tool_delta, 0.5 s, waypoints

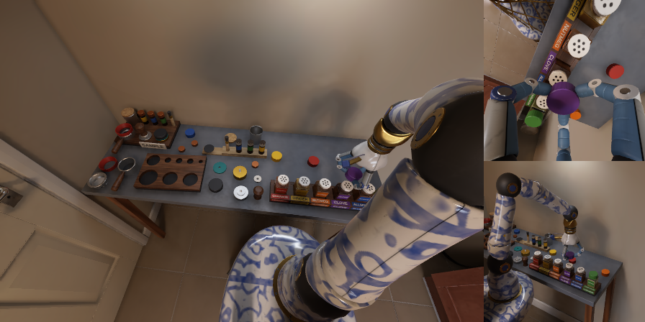R 363 547 336, 0 100 2, 12 -2 99, 40, tips 0 -30 135, 24 12 132, -24 12 132. Base. Camera 1519, 0 81 58, 100 0 0

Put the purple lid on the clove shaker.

R500489523501500500485t500502499i492498497m508497497
